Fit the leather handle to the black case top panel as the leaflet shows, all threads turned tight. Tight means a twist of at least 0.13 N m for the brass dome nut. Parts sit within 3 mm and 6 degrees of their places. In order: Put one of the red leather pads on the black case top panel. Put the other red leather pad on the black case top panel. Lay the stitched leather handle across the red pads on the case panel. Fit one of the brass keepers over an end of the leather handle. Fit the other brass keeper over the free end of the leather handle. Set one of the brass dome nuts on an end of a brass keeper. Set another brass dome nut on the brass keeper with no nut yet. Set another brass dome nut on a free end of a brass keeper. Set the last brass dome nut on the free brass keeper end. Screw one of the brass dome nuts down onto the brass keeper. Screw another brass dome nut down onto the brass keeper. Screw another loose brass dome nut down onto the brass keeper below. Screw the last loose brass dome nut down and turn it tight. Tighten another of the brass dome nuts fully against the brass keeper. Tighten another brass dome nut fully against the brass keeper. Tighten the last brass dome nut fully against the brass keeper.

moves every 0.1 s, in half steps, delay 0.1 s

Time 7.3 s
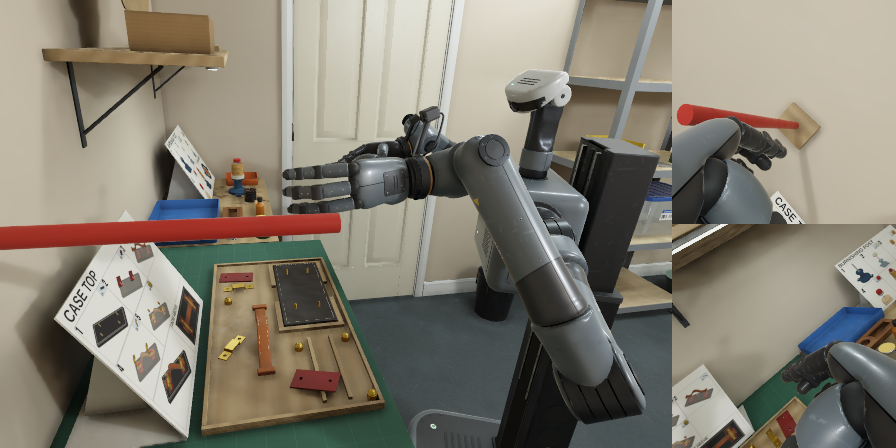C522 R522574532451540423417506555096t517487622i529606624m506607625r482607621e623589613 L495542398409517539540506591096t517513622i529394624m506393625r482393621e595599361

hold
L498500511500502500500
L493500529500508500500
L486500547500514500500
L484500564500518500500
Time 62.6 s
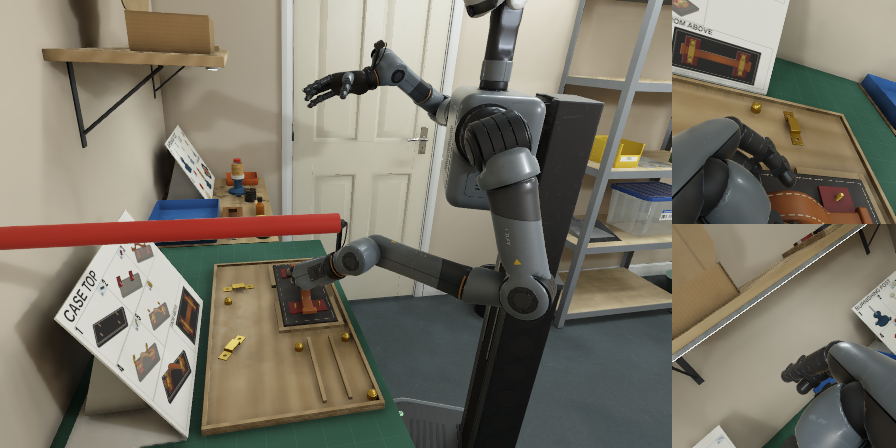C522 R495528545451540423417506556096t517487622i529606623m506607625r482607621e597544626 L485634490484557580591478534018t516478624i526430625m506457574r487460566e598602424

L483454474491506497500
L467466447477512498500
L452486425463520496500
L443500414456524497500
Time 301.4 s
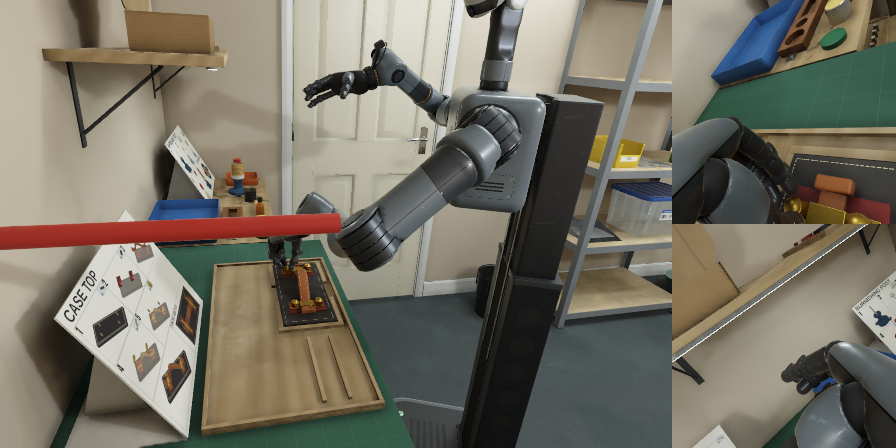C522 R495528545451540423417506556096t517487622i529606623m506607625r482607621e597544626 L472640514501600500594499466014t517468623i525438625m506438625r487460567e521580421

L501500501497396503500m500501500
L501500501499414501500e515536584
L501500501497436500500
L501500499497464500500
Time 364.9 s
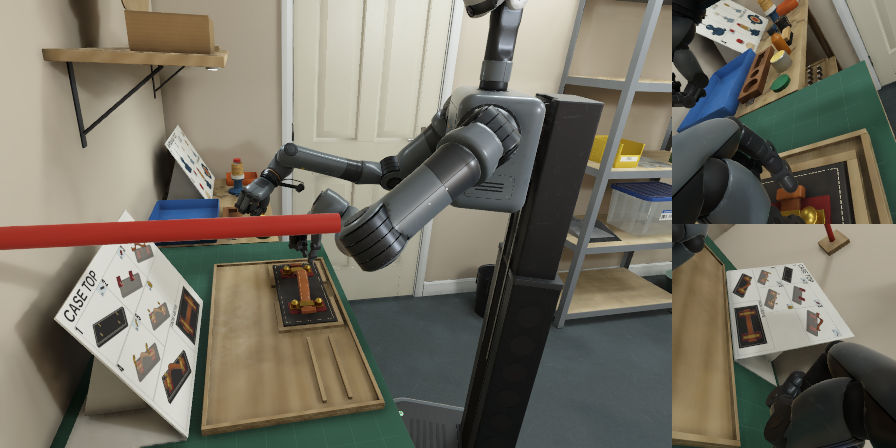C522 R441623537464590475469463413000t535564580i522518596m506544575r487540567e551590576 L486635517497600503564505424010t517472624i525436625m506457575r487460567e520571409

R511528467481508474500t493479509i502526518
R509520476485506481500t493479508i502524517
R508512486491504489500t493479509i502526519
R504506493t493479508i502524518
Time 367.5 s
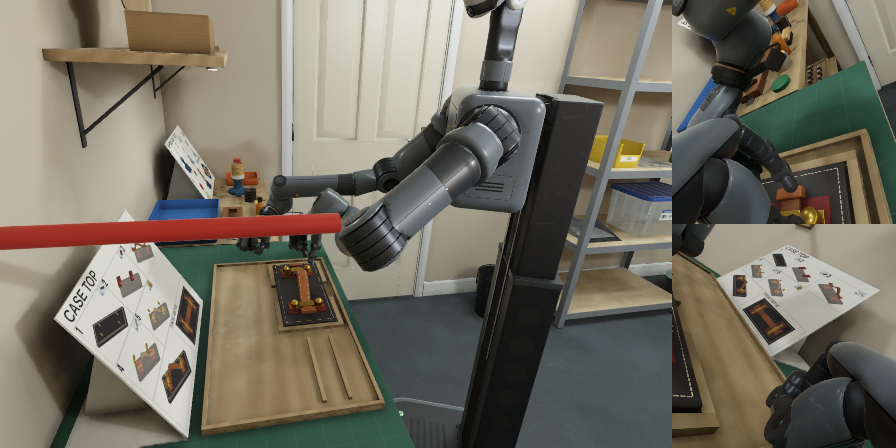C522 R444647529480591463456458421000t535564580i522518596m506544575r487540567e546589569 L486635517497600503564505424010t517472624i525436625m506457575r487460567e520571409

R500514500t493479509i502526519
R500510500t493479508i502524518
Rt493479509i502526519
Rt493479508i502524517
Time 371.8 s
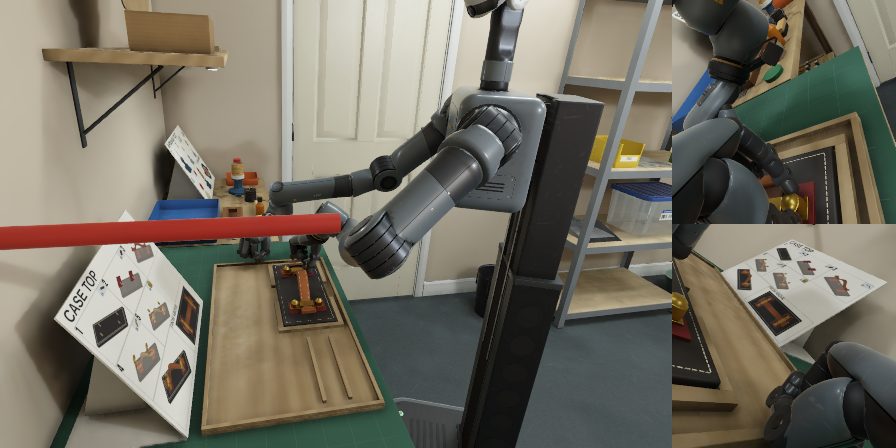C522 R444652529480591463456458421000t535564580i522518596m506544575r487540567e543587567 L486643517497600504565505424002t515467623i525440624m506456566r487459558e522575410

Rt493480508i505558526 L499500499500500500500m500499498r500499499
Rt493479509i505561526
Rt493480508i505558526
R501506499t493479509i505561525 L499498499500508500500
Rt493480508i505558525 L497500500500522500500
Rt493479509i505561525 L497500500500524500500
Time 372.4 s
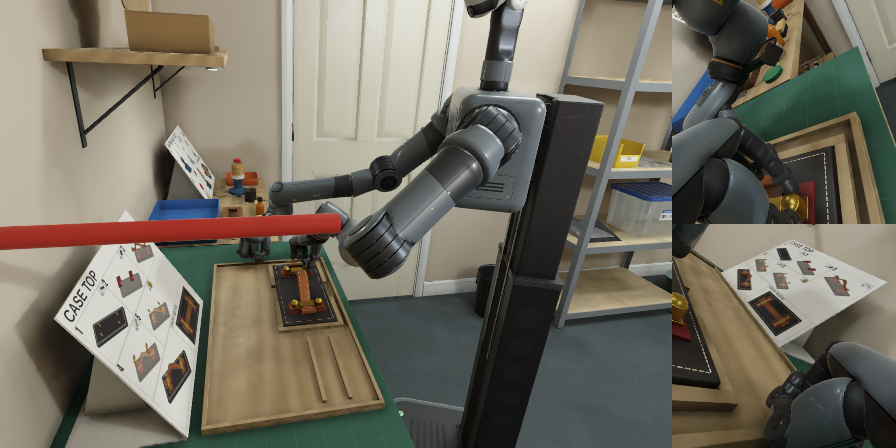C522 R444652529480591463456458421000t535564580i522518596m506544575r487540567e543587567 L486643517497600504561505421003t515467623i525440624m506455564r487458557e521573410

Rt493480508i505558526
Rt493479509i505561526 L499500499501504499500
Rt493480508i505558526
Rt493479509i505561526
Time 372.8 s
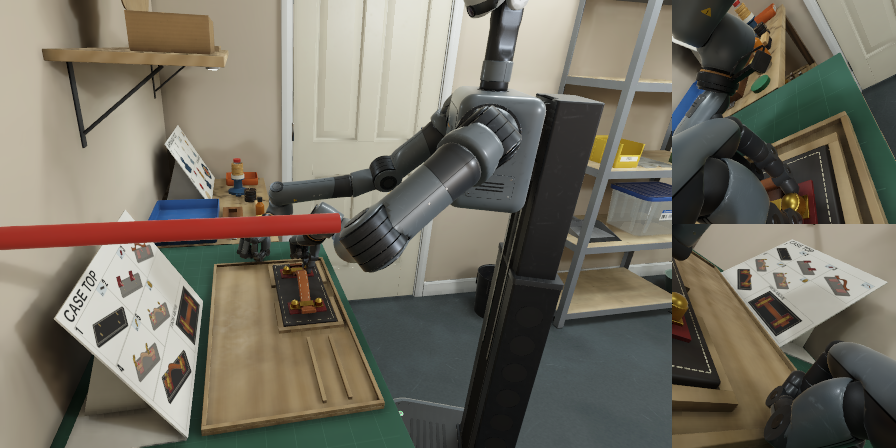C522 R444652529480591463456458421000t535564580i522518596m506544575r487540567e543587567 L486643517497600504555505416003t516467623i525440624m506455564r487458557e520571410

Rt493480508i505558526 L499500499500506500500
Rt493479509i505561526 L497500500500516500500
Rt493480508i505558525 L496500499500516500500
Rt493479509i505561525
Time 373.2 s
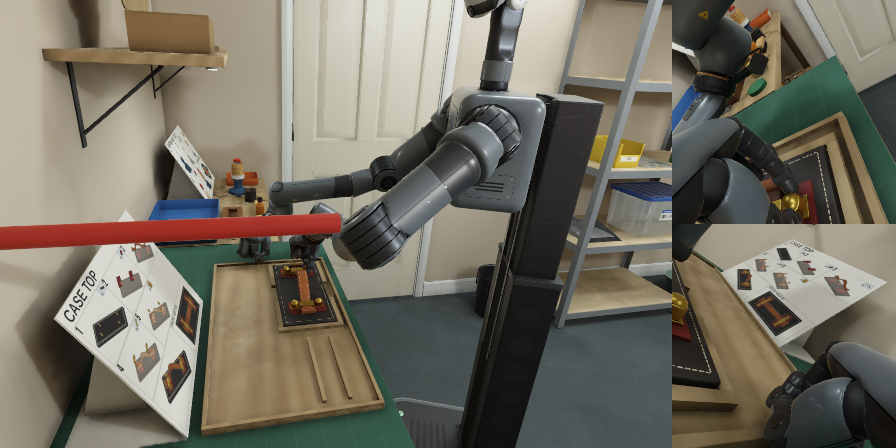C522 R444652529479591463456458421000t535564580i522519597m506544575r487540567e543587567 L486643517497600505549505413003t516467623i525440624m506455564r487458557e518569410

Rt493480508i505558525
Rt493479509i505561526 L499498499500502500500
Rt493480508i505558526
Rt493479509i505561526
Rt493480508i505558526 L499500499500508500500
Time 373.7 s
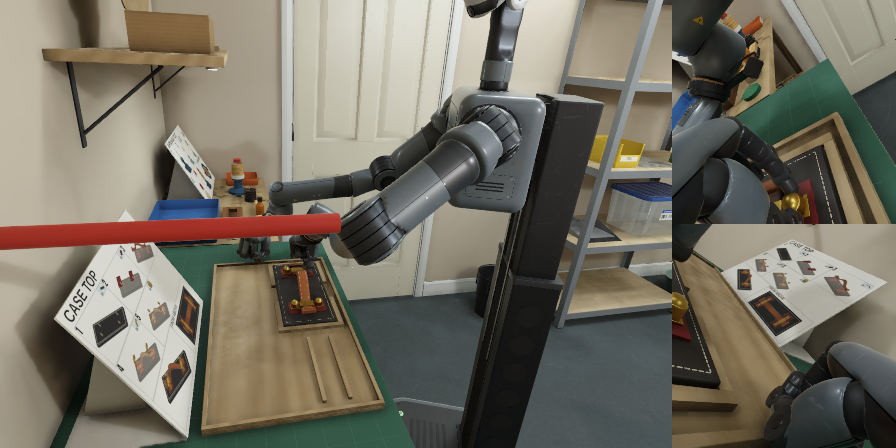C522 R444652529480591463456458421000t535564580i522518596m506544575r487540567e543587567 L486643517497600505547505412003t516467623i525440625m506455564r487458557e518569410

Rt493479509i505561526 L497500500499522499500
Rt493480508i505558525 L496500499499524499500
Rt493479509i505561525 L494500497500514500500
Rt493480508i505558525
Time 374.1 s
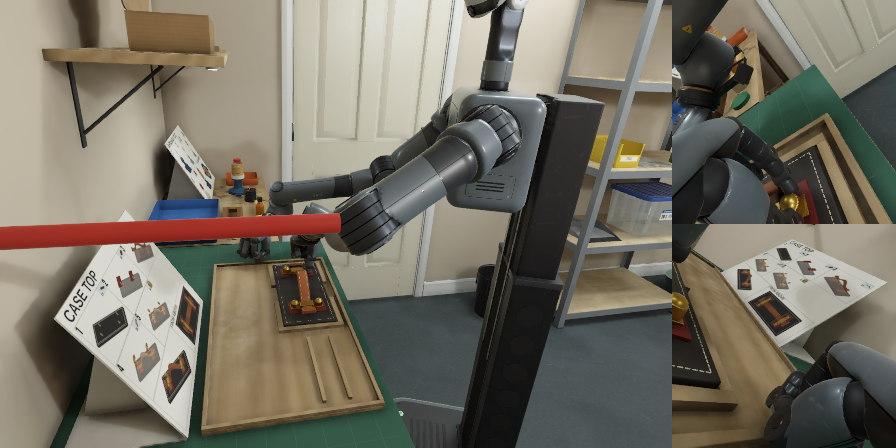C522 R444652529479591463456458421000t535564580i522519597m506544575r487540567e543587567 L486643517498600504535505407003t516467623i525440624m506455564r487458557e515564411

Rt493479509i505561526
Rt493480508i505558526
Rt493479509i505561525 L494500497500508500500e487480505
Rt493480508i505558525 L496500499500522500500e474458514
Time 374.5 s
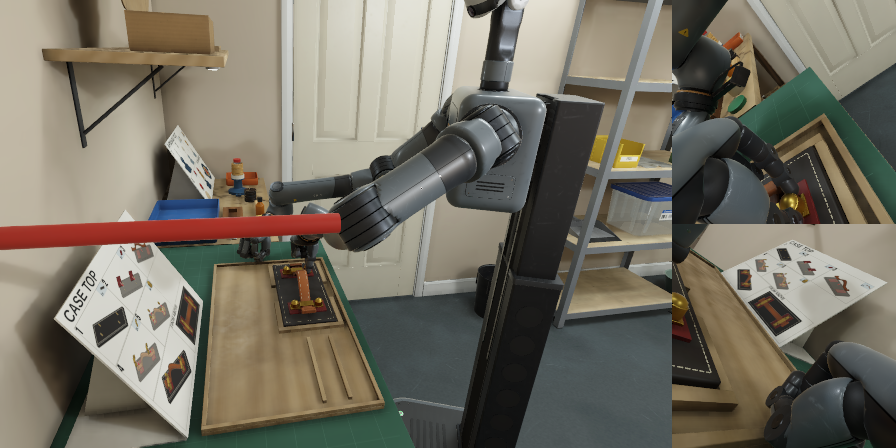C522 R444652529479591463456458421000t535564580i522519597m506544575r487540567e543587567 L486643517499600505532505406003t516467623i525440624m506455564r487458557e514562411

Rt493479509i505561525 L493500499500522500500
Rt493480508i505558525 L493500499500512500500
Rt493479509i505561525
Rt493480508i505558525
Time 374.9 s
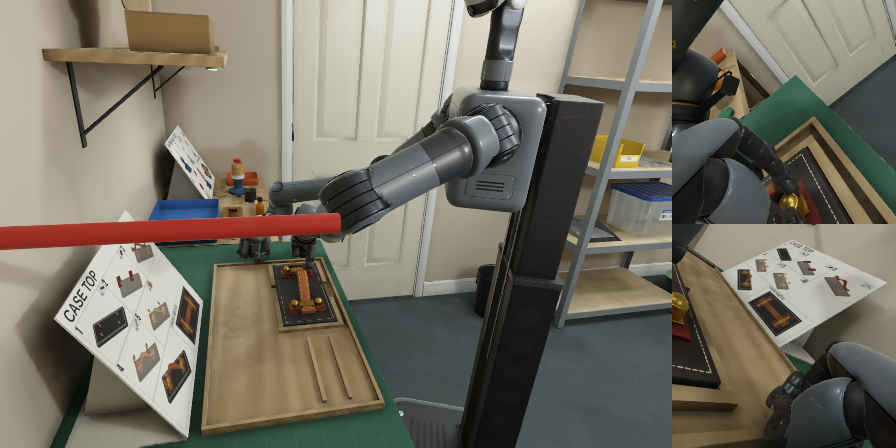C522 R444652529479591463456458421000t535564580i522518596m506544575r487540567e543586567 L486643517499600505523505403003t517467623i525440624m506455564r487458557e510557413

Rt493479509i505561526
Rt493480508i505558526 L494500497500506500500
Rt493479509i505561526 L494500497500514500500
Rt493480508i505558526 L493500499499514501500
Rt493479509i505561526
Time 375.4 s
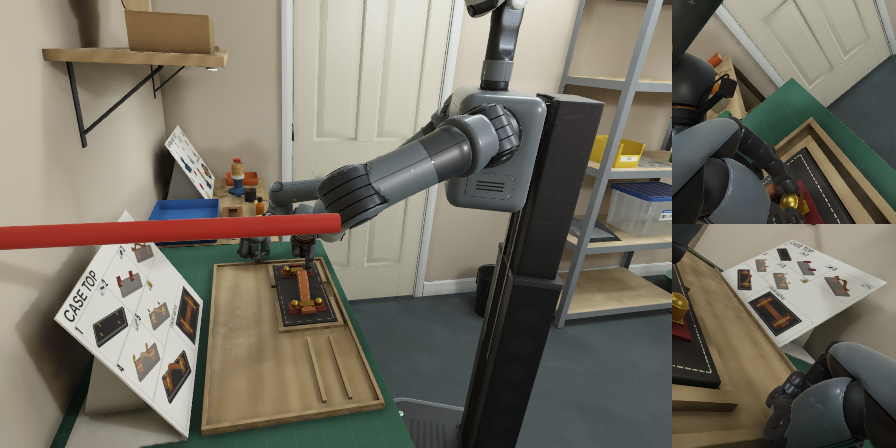C522 R444652529479591463456458421000t535564580i522518596m506544575r487540567e543586567 L486643517499600505517505402003t517467623i525440625m506455564r487458557e508553415

Rt493480508i505558525 L496500499500502500500
Rt493479509i505561525
Rt493480508i505558525
Rt493479509i505561526 L497500497500498500500
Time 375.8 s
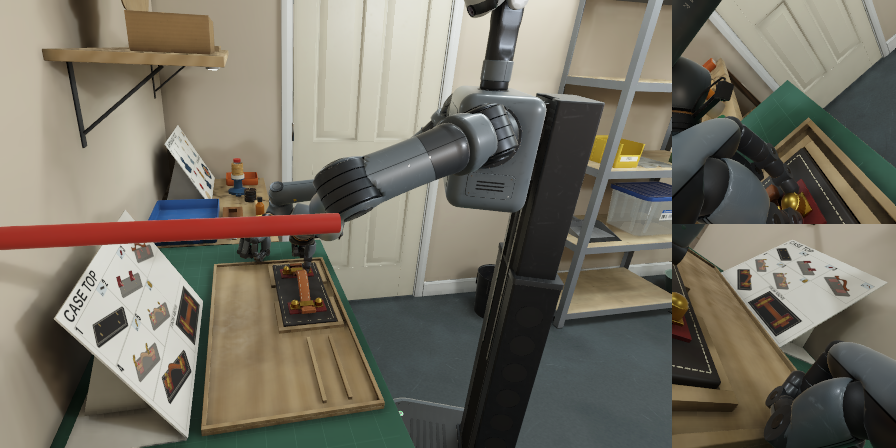C522 R444652529479591463456458421000t535564580i522518596m506544575r487540567e543586567 L486643517499600505515505401003t516467623i525440625m506455564r487458557e508553415

Rt493480508i505558526 L497500497500494500500
Rt493479509i505561525 L497500497500492500500
Rt493480508i505558525 L497500497500490500500
Rt493479509i505561525 L496500499500492500500
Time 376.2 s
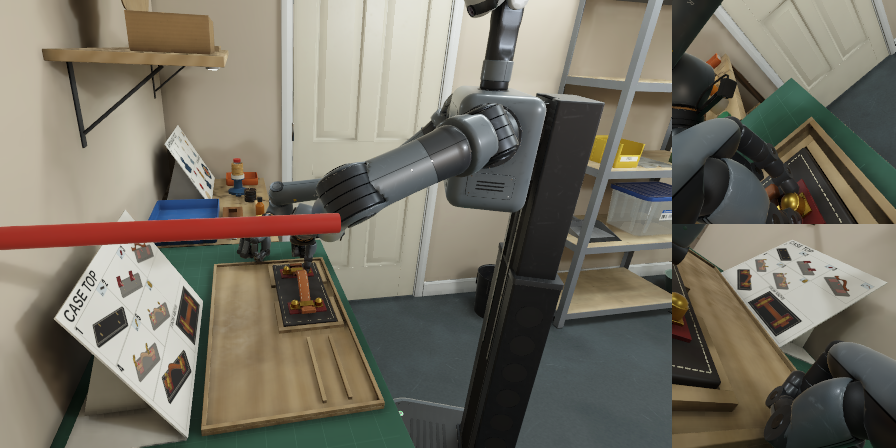C522 R444652529479591463456458421000t535564580i522518596m506544575r487540567e543587567 L486643517499600505520505402003t515467623i525440625m506455564r487458557e510556413

Rt493480508i505558526
Rt493479509i505561526
Rt493480508i505558526
Rt493479509i505561525
Rt493480508i505558525 L499500499
Rt493479509i505561525
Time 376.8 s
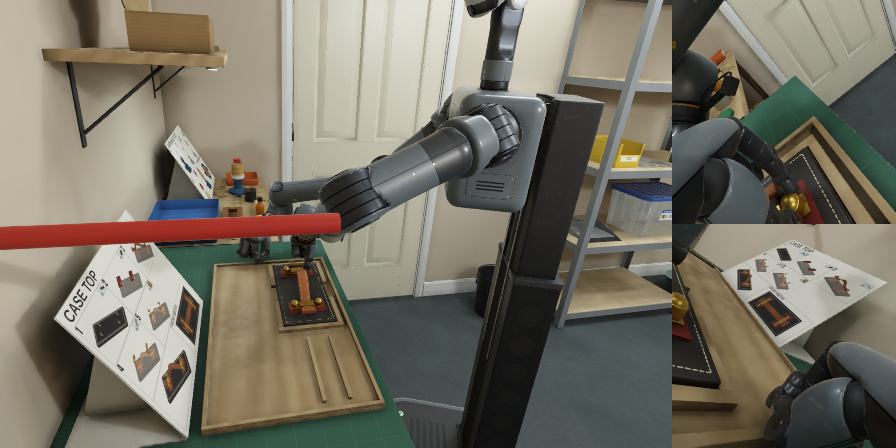C522 R444652529479591463456458421000t535564580i522518596m506544575r487540567e543586567 L486643517499600505522505403002t515466623i525440624m506455564r487458557e510557413

Rt493480508i505558526
Rt493479509i505561526 Lt509470487r500499499
Rt493480508i505558526 L500500500
Rt493479509i505561526
Rt493480508i505558526
Rt493479509i505561526
Rt493480508i505558525 Lt505478492i498521491
Rt493479509i505561525 Lt502494498i500506498
Rt493480508i505558525 Lt500501500i500499500
Rt493479509i505561526 Lt500501500i500499500
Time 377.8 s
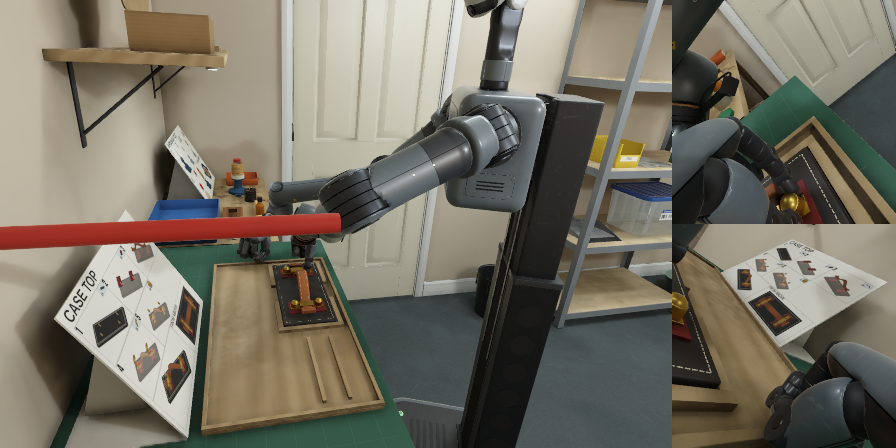C522 R444652529480591463456458421000t535564580i522518596m506544575r487540567e543587567 L486643517499600505522505403004t515468623i525439625m506455564r486457556e510557413

Rt493480508i505558526 Lt500501500i500499500
Rt493479509i505561526 Lt500502500i500498500
Rt493480508i505558526 Li500498500
Rt493479509i505561526 Lt501502500
Rt493480508i505558526 Lt501502500m500501503r500501502
Rt493479509i505561526 Lt501501500m500500506r500501505
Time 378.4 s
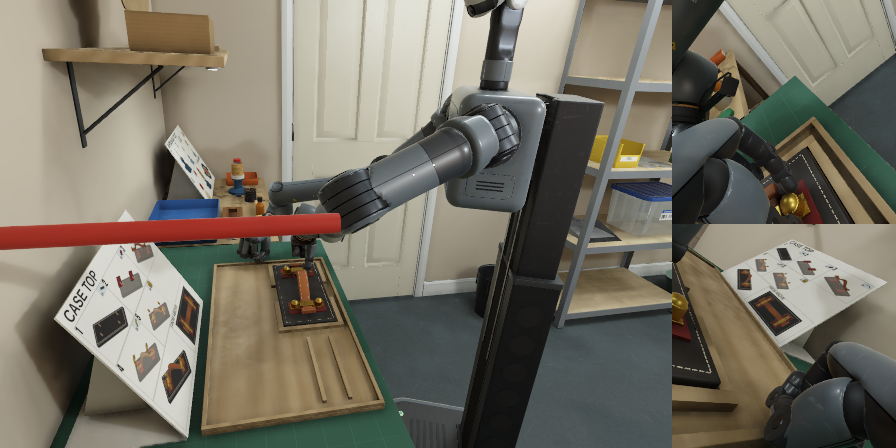C522 R444652529480591463456458421000t535564580i522518596m506544575r487540567e543587567 L486643517499600505522505403009t515471623i525436625m506455564r486457556e510557413

Rt493480508i505558525 Lt501501500m500501507r500501505
Rt493479509i505561525 L496500499t501500500m500500506r500501505
Rt493480508i505558525 L494500497m500500505r500501505
Rt493479509i505561526 Lr500501504
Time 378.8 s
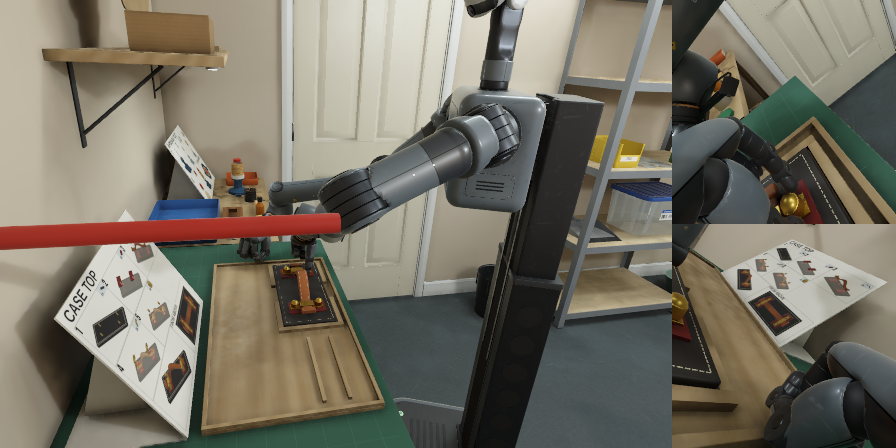C522 R444652529480591463456458421000t535564580i522518596m506544575r487540567e543587567 L485643517499600505522505403010t516472623i525436625m506456572r487459562e510556413

Rt493480508i505559526 Lm500500502r500501503
Rt493479509i505561526
Rt493480508i505558526
Rt493479509i505561526 L500500500500496500500
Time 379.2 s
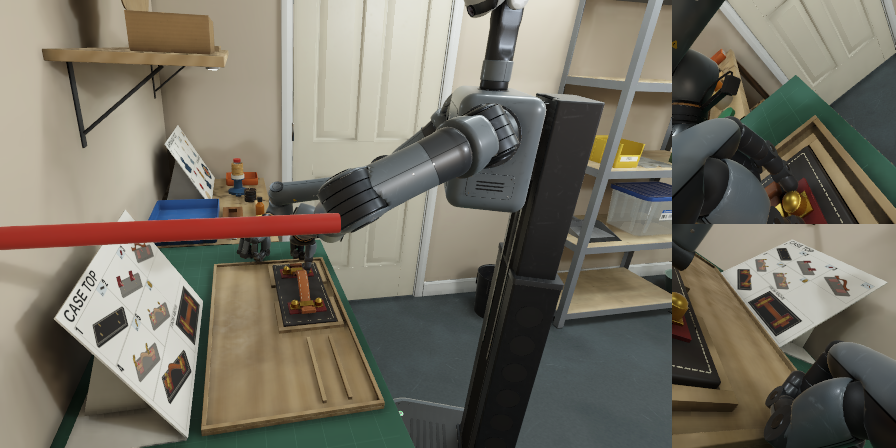C522 R444652529480591463456458421000t535564580i522518596m506544575r487540567e543587567 L485643517499600505522505403010t516472623i525436625m506456575r487460566e510556413

Rt493480508i505558526 L501498501500486500500
Rt493479509i505561526 L503498503500474500500
Rt493480508i505558526 L501500501500470500500
Rt493479509i505561526 L501500501499468501500
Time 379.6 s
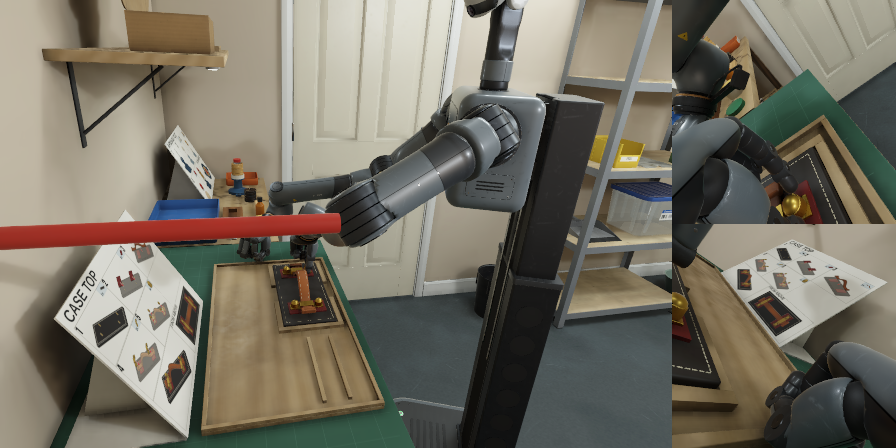C522 R444652529480591463456458421000t535564580i522518596m506544575r487540567e543587567 L486642517498600505538505407010t516472623i525436625m506456575r487460566e515564410

Rt493480508i505558526 L501500501499468501500
Rt493479509i505561526 L500502500500470500500
Rt493480508i505558525 L499502499501470501500
Rt493479509i505561525 L500502500501472501500
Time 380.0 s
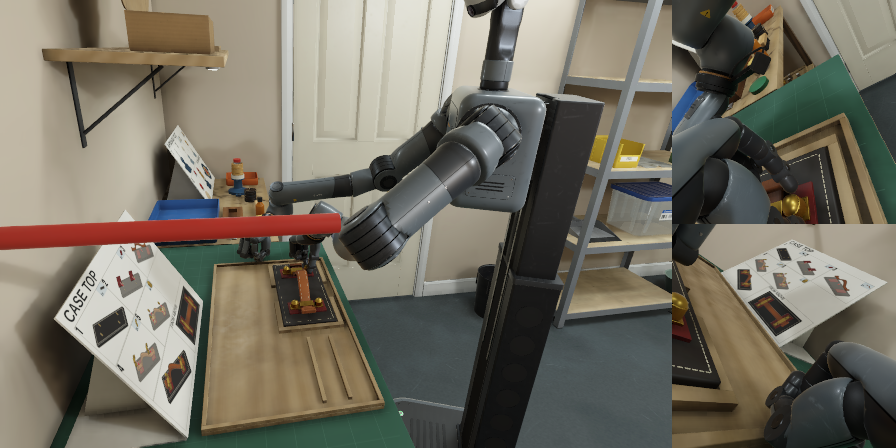C522 R444652529480591463456458421000t535564580i522519597m506544575r487540567e543587567 L486642517497600504559505419010t516472623i525436625m506456575r487460566e521573410

Rt493480508i505558525 L501502499500482500500
Rt493479509i505561526
Rt493480508i505558526
Rt493479509i505561526
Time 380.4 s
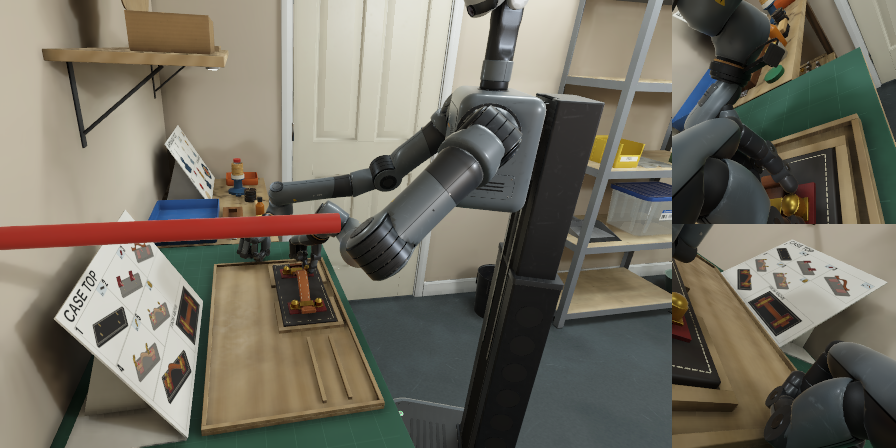C522 R444652529480591463456458421000t535564580i522518596m506544575r487540567e543587567 L486642517497600504565505424010t516472623i525436625m506456575r487460566e523576410

Rt493480508i505558526 Lt501497500i500504500
Rt493479509i505561526 Lt500496500i499505500
Rt493480508i505558525 Lt500496500i499505500
Rt493479509i505561525 L497502500t501500500i500502500
Rt493480508i505558525 Lt502488496i499512495m500500499r500500499
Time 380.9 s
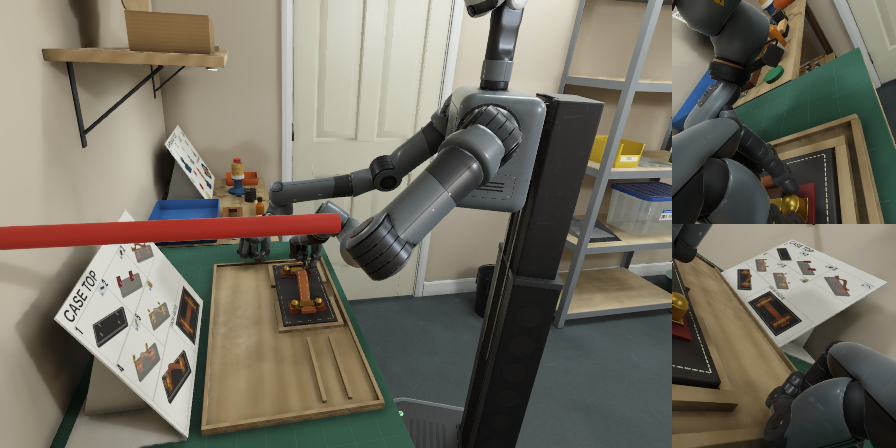C522 R444652529480591463456458421000t535564580i522518596m506544575r487540567e543587567 L486642517497600504565505424006t517470624i525439626m506456575r487460566e523576410

Rt493479509i505561526 L499500499t503477492i498523490m500500497r500500497
Rt493480508i505558526 Lt503470487i498528485
Rt493479509i505561526 L499500499t504471488m500500497r500500497
Rt493480508i505558526 Lt505471488i498528485m500500497r500500497
Rt493479509i505561525 Lm500500497r500500497
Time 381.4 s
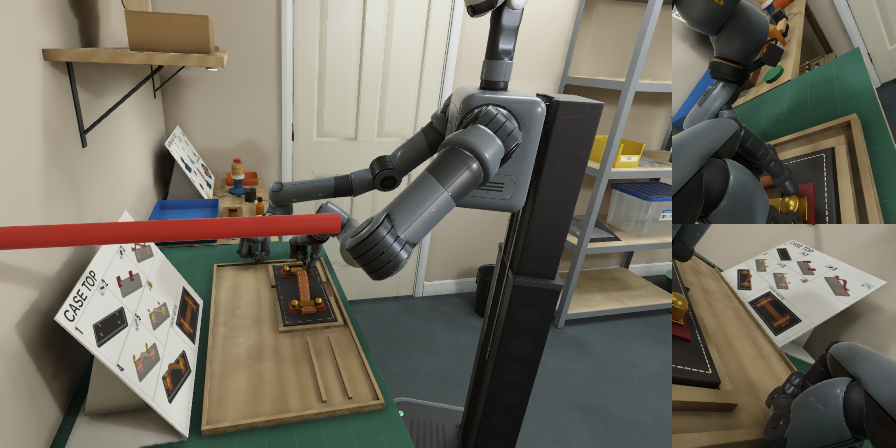C522 R444652529479591463456458421000t535564580i522518596m506544575r487540567e543587567 L486643517497600504565505424003t515468623i525441624m506456571r487460563e523576410

Rt493480508i505558525 Lm500500497r500500497
Rt493479509i505561525
Rt493480508i505558526 Lm500500497r500499497
Rt493479509i505561526 L497500497500504500500
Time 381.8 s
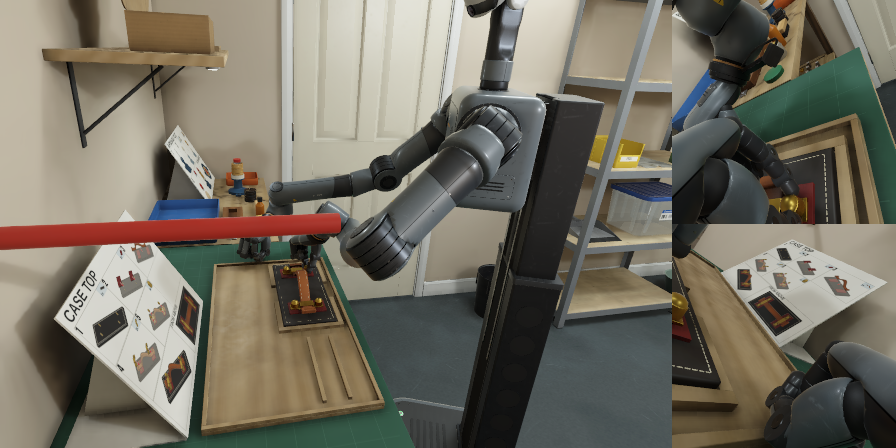C522 R444652529480591463456458421000t535564580i522518596m506544575r487540567e543587567 L486643517497600504565505424003t515468623i525441624m506456567r487460559e523576410

Rt493480508i505558526 L497500497500516500500t507471488m500500497
Rt493479509i505561526 L496500499500526500500r500499499
Rt493480508i505558525 L496500499500518500500
Rt493479509i505561525 L497500497m500499499r500499499
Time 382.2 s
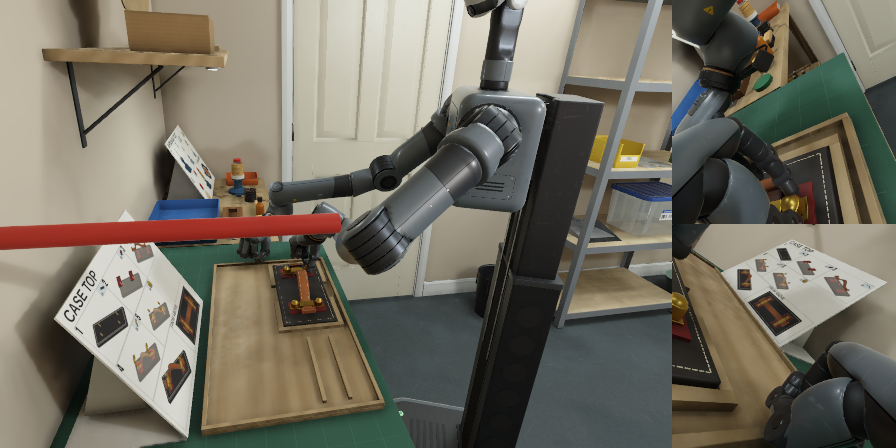C522 R444652529480591463456458421000t535564580i522519597m506544575r487540567e543587567 L486643517497600504555505417003t516468623i525441624m506456564r487458557e521572410

Rt493480508i505558525
Rt493479509i505561526
Rt493480508i505558526 L497500497500506500500
Rt493479509i505561526 L497500497500518500500
Rt493480508i505558525 L496500499499526499500
